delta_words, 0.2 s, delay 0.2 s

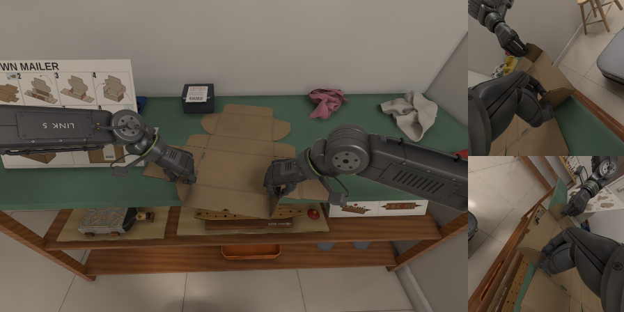R 104 432 298, 2 99 14, -99 0 17, 2, tips 12 29 104, 17 45 105, 3 43 106, -11 43 102, -23 44 92. L -129 447 343, 2 99 14, -99 0 15, 0, tips 15 -29 91, 17 -42 91, 5 -38 52, -9 -36 47, -18 -35 43. Base. Head -2 45. Camera 489, 0 71 70, 100 0 0

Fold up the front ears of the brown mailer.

R right 14 down 1 near 13 ccw 2 close 2t502517493i499492496m501494497r500496500l500496500 L right 14 near 22 ccw 2t502490495i501509494m500500500r500500500l500500500 B500500500 E500500
